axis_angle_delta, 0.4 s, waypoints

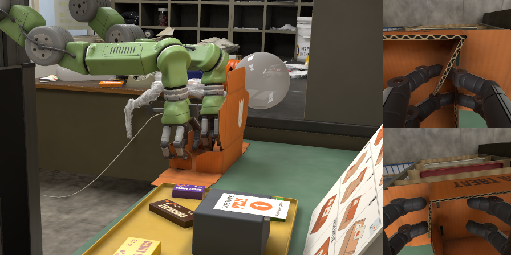R 545 -91 36, 11 10 -99, 6 99 11, 48, tips 18 -32 130, 18 32 130, -18 32 131, -18 -32 131. L 581 86 18, 12 -11 -99, 5 99 -10, 0, tips 18 1 143, 18 -13 146, -18 6 135, -18 20 132. Base. Camera 935 -1198 369, -31 93 -22, 95 32 3

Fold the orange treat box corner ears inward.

right position: 0.3 4.8 0.1; rotation: 1.00 0.00 0.01 4.8; gripper: 4.7; thumb: 0.0 0.1 0.0; index: 0.0 0.0 0.0; ring: 0.0 0.1 -0.1
left position: -0.1 -0.1 -0.7; rotation: 0.77 -0.63 0.08 0.1; thumb: 0.1 -1.5 -0.9; index: 0.0 1.4 -0.4; middle: 0.0 1.1 -0.8; ring: 0.0 -0.6 -0.1
base: 0.0 0.0 0.0
